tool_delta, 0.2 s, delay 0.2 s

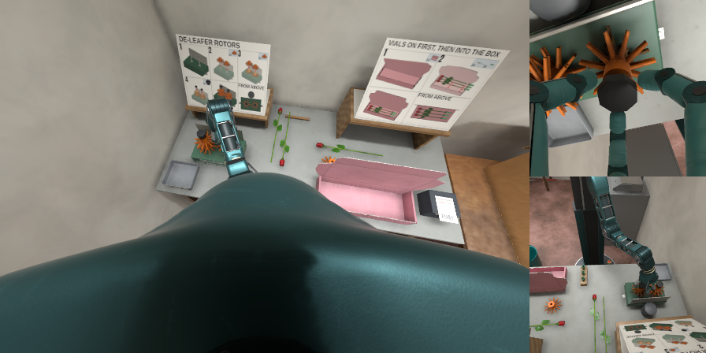R -187 679 475, 0 100 0, 55 0 -84, 46, tips 0 -32 152, 27 16 153, -27 16 153. Base. Camera 863, 0 93 38, 100 0 0

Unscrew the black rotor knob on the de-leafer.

R500500501500500506499t500500500i500500500m500500500 B500500500
